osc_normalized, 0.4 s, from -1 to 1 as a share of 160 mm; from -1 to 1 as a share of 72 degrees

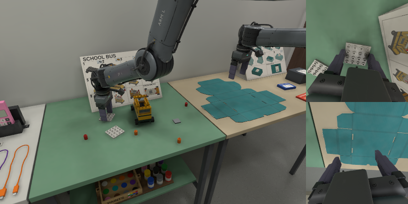R 170 -290 965, 0 0 -100, 0 -100 0, 94. L 472 335 800, 0 0 -100, 68 -73 0, 63. Base. Camera -282 600 1332, 69 -51 -51, -60 -80 0

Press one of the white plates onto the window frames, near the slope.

[0.000, 0.000, 0.000, 0.000, 0.000, 0.000, -1.00, -0.003, 0.004, -0.002, 0.000, 0.000, 0.000, 0.01, 0.000, 0.000, 0.000]
